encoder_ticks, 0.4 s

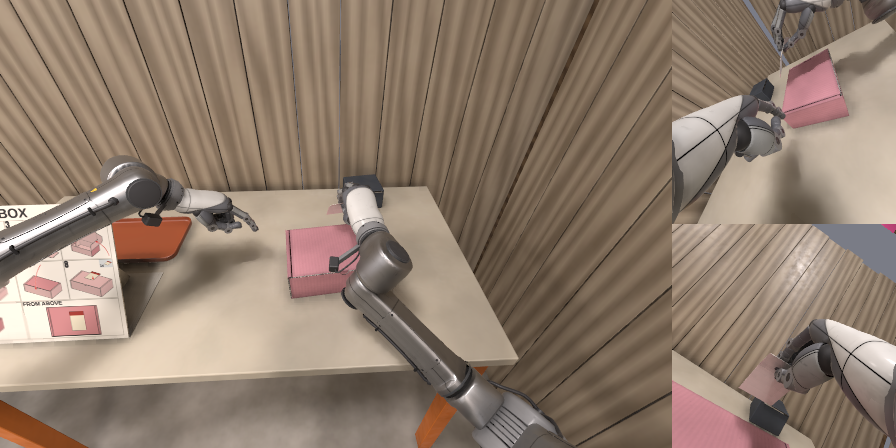R joints 26 12 -35 103 -38 -42 56, 719 -42 981, 81 15 -57, 56 11 82, 0, tips 18 47 132, 25 59 134, 7 59 133, -12 54 130. L joints 48 62 -43 104 86 -56 -13, 672 244 926, 5 -8 -100, -53 84 -9, 0, tips 27 -85 102, 31 -118 131, 5 -44 70, -11 -41 63. Torso joints 691. Base. Head -2 39. Camera 141 -1 1400, 77 -2 -64, -3 -100 0
2341,2189,1655,3215,1615,1566,2686,0,18,47,132,25,59,134,7,59,133,-12,54,130,2599,2749,1560,3236,3027,1405,1895,0,27,-85,102,31,-118,131,5,-44,70,-11,-41,63,691,0,0,2048,2028,2497

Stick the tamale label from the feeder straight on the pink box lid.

2318,2189,1633,3165,1509,1585,2795,0,12,57,128,23,52,131,6,53,130,-12,55,130,2637,2687,1528,3206,2992,1390,1916,0,27,-85,102,31,-119,131,6,-43,69,-11,-41,63,691,0,0,2048,2029,2497
